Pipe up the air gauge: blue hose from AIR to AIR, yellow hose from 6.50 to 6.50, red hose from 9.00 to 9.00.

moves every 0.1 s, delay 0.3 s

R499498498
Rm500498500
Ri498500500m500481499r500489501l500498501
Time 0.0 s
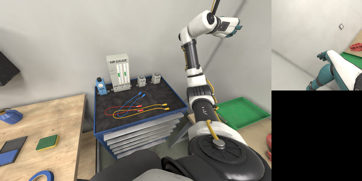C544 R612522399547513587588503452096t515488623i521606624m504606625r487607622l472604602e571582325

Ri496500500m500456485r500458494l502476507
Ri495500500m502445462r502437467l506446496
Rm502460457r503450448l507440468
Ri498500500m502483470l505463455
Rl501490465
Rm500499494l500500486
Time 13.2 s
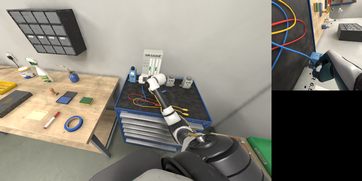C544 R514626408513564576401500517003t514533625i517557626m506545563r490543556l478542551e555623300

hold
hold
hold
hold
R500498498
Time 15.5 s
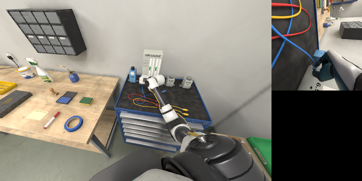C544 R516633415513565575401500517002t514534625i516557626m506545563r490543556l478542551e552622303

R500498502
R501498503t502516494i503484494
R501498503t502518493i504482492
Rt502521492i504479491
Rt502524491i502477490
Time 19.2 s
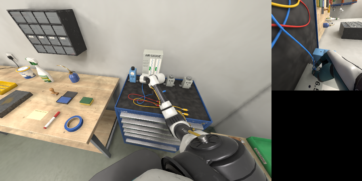C544 R516633419511565575401500515001t517535624i516556626m506545563r490543556l478542551e551619306

R499499497t505533485i507467482
hold
hold
Rt502518494i503482493
R499499498t499500500i500499500
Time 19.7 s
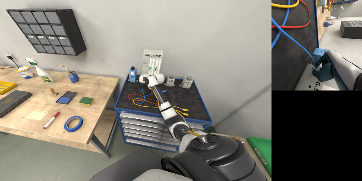C544 R516633418513565575401500517001t516535624i516556626m506545563r490543556l478542551e550620305

Rt500498500i500502500
Rt500496500i499504500
Rt500494499i499508499m500500502r500499502l500499501
Rt500494499i499508499m500497504r500500504l501497503
Rt500498500i500505500m500500505r500499504l500498504
R500496499i500501500m500498505r500497504l501499506
R499491497m500500507r500497504
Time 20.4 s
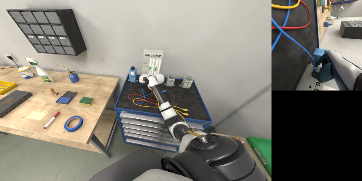C544 R516633418513565575401500517008t515530624i515561626m507545563r490543556l478542551e550620305

R499484495t500501500r500498504l501500504
R502478491500503500500i500499500r500500502l500500502
R506475487500507501500r500500502
R513478483501512501500m500501501
R520483480501518501500r500500502
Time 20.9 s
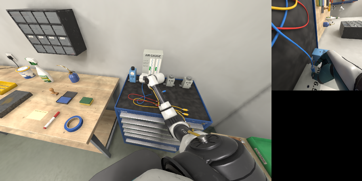C544 R516630418513565575401500517012t515528624i515566625m507543572r490540563l479540558e550620305

R526490478501523500500
R528493477501526501500
R530498476501527501500
R531502475501528501500
R530507476501528500500
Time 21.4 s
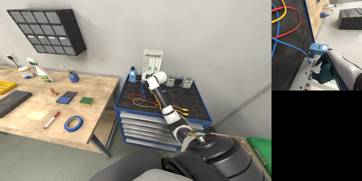C544 R525622410530564570409499540012t515528624i515566625m507544574r490540566l478540559e555623300

R528510478501527500500
R524512480501524500500
R521514482501521500500
R516516485501517500500
R512518489500513500500
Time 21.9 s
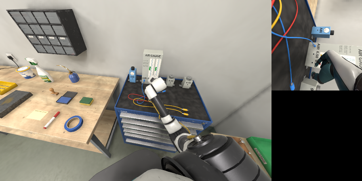C544 R541624397558564550437496578012t515528624i515565625m507544574r490540566l478540559e555628291

R506516494500507499500
R501514497
R499507499
R499502499500500500500
hold
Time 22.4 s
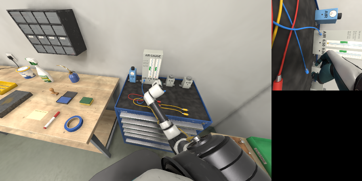C544 R550632390568564534460495591012t515528624i515565625m507544574r490540566l478540559e553631285

hold
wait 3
R503500501
R507502503
R511505505
R513507506
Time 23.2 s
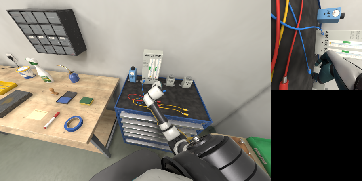C544 R550635390569564534460495591012t515528624i515565625m507544574r490540566l478540559e553632284

R513508505500501500500
R510508504
R507508503
R505507502
R503505501
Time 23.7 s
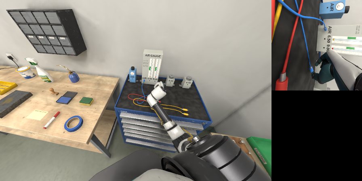C544 R556639393569564533461495592012t515528624i515565625m507544574r490540566l478540559e558630284

R502503500
R501502500
R500501500
hold
hold
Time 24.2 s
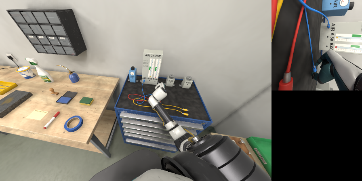C544 R558642394569564533461495592012t515528624i515565625m507544574r490540566l478540559e560629284

Rt501504500i500495500
hold
Rt501505500i500494500
Rt501504500i501494500
Rt501504500i501494500
Rt501502500i500499500
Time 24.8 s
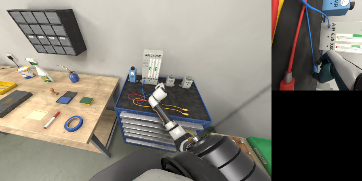C544 R558643395569564533461495592007t514531624i515561626m507544574r490540566l478540559e560629284

R499500499t502505499i501495498r500501499
Rt502509497i502491496m500500497r500500497l501500498
Rt502508497i501492497
Rt502508497i501492497m500500497r500500497l501500497
R500501499t502509497i501491497m500500497r500500497
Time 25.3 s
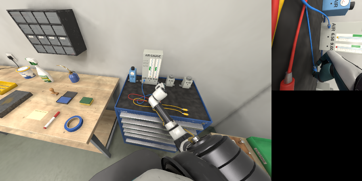C544 R558643394569564533461495592003t514532625i516558626m507544574r490540566l478540559e560629284

Rt503510497i502490496m500500497r500500497l500500498
Rt503512497i502488496m500500497r500500497l500500498
Rt503511497m500500497r500500497l500500498
Rm500500497l500501498
Rm500500497r500501498l500501498
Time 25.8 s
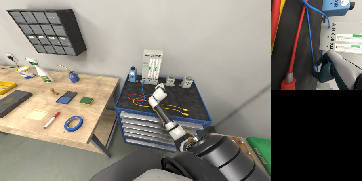C544 R558643395569564534461494592002t514533624i516557625m507544569r491540561l479540555e561629284

hold
Rm500500497r499501498l500501498
hold
hold
Rm500501499r500502499
hold
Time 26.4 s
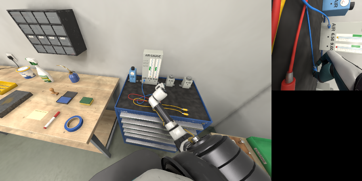C544 R558643395569564534461494592002t514533624i516557625m507544564r490541557l479541552e561629284

hold
R499493500t503514496i502486495
R498486500
R493476502500497499500t503513496i502488495
R485471502500493499500t502508498i501492498r500501500
R473468505500488499500t502506498i501494498m500500501
R464469507500485499500r500500501l500500501
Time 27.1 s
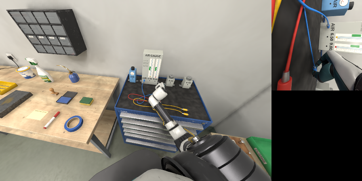C544 R558641395569564533461495592003t514533624i516557625m507545562r490542556l478542551e561629285

R455471509499481499500t500506499m499499502
R450476510499479500500t500508498i501492497
R447481511499478500500t500510497i501491497
R446485511499478499500t501511497i502490497m500501499
R445490511499477499500t501513496i502488496r500500499l500500499
